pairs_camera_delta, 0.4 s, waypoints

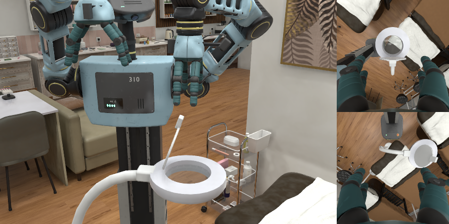R -162 -123 730, 2 94 33, 100 1 -9, 112, tips 19 -66 131, 19 66 131, -19 66 131, -19 -66 131. L 48 -47 742, 1 95 32, -19 32 -93, 112, tips 19 66 131, 19 -66 131, -19 -66 131, -19 66 131. Camera 1616, -2 -94 -33

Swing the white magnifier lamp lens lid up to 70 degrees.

R: position x=+0 y=+0 z=+0 rotation rx=+0.0 ry=+0.0 rz=-0.1 | L: position x=+0 y=-26 z=-9 rotation rx=+0.3 ry=+0.1 rz=-0.3 thumb thumb_x=+0 thumb_y=+0 thumb_z=+0 index index_x=+0 index_y=+0 index_z=+0 middle middle_x=+0 middle_y=-1 middle_z=+0 ring ring_x=+0 ring_y=-1 ring_z=+0
